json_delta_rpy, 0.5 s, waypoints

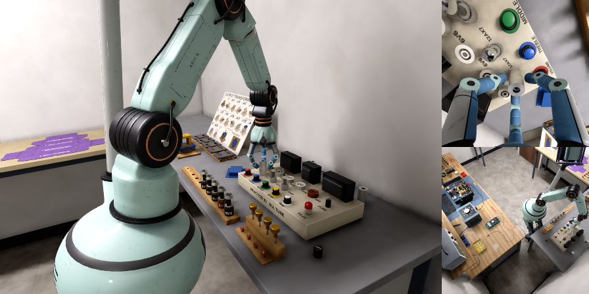R 406 184 100, 0 0 -100, -42 91 0, 35, tips 0 -25 146, 22 14 146, -22 13 146. Base. Camera -104 -574 493, 39 86 -33, 90 -43 -5

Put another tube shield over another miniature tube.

{"arm": {"position": {"x": 16.4, "y": -0.6, "z": 34.4}, "rotation": {"roll": 0.0, "pitch": 0.1, "yaw": 0.0}, "grip": 0.31, "thumb": {"thumb_x": 0.0, "thumb_y": -4.0, "thumb_z": 1.0}, "index": {"index_x": 4.0, "index_y": 1.0, "index_z": 1.0}, "middle": {"middle_x": -4.0, "middle_y": 2.0, "middle_z": 1.0}}, "base": {"forward": -0.1, "left": 0.1, "turn_left": 0.0}}
